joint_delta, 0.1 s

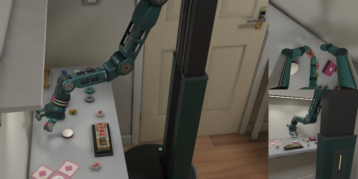R joints -19 19 73 15 -64 93, 575 131 80, 46 -30 -83, -2 -94 33, 37, tips 0 -24 152, 28 16 153, -20 12 153. Torso joints 796. Base. Camera 422 1397 1258, -15 -77 -62, -99 17 3

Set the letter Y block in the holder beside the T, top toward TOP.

R528504555568324320485t500505498i501500500m506496497 B500500500
